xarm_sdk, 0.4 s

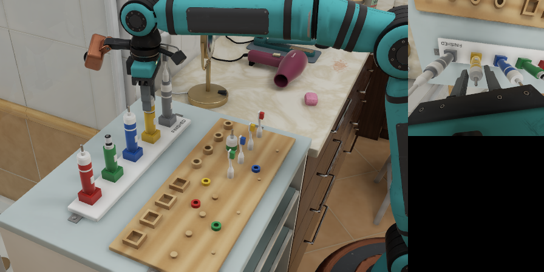R 708 298 117, 0 0 -100, -53 85 0, 37. Camera -32 1012 735, 51 -64 -58, -78 -63 1
arm.set_servo_cartesian([707.6, 298.5, 116.7, 179.8, -0.2, -148.0])
arm.set_gripper_position(283)

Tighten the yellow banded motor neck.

arm.set_servo_cartesian([707.9, 298.2, 116.6, 179.9, 0.2, -95.8])
